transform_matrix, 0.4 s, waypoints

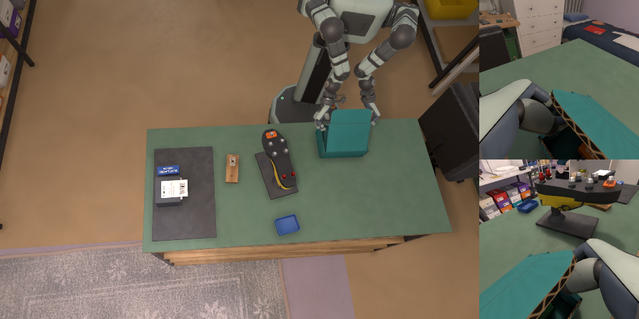R 547 -41 125, 53 52 -66, 52 -82 -23, 0, tips 13 31 104, 14 44 106, 3 44 105, -10 43 101. L 503 147 130, 71 -26 -65, -14 -96 24, 0, tips 12 -31 104, 16 -43 106, 4 -42 105, -10 -42 101. Base. Camera 1338 -398 1492, -39 -1 -92, -14 99 5
right matrix: 0.669 0.517 0.535 0.547 0.218 -0.824 0.524 -0.041 0.711 -0.233 -0.663 0.125; gripper: 0.000; thumb: 0.013 0.031 0.104; index: 0.014 0.044 0.106; middle: 0.003 0.044 0.105; ring: -0.010 0.043 0.101
left matrix: 0.691 -0.135 0.711 0.503 0.079 -0.962 -0.260 0.147 0.719 0.235 -0.654 0.130; gripper: 0.000; thumb: 0.012 -0.031 0.104; index: 0.016 -0.043 0.106; middle: 0.004 -0.042 0.105; ring: -0.010 -0.042 0.101
base: 0.000 0.000 0.000

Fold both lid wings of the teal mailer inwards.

right matrix: 0.660 0.517 0.544 0.542 0.214 -0.824 0.524 -0.043 0.720 -0.230 -0.655 0.109; thumb: 0.014 0.049 0.098; index: 0.016 0.030 0.101; middle: 0.004 0.039 0.104; ring: -0.010 0.042 0.101
left matrix: 0.682 -0.137 0.718 0.498 0.069 -0.966 -0.250 0.146 0.728 0.220 -0.649 0.116; thumb: 0.014 -0.048 0.098; index: 0.016 -0.033 0.102; middle: 0.003 -0.039 0.103
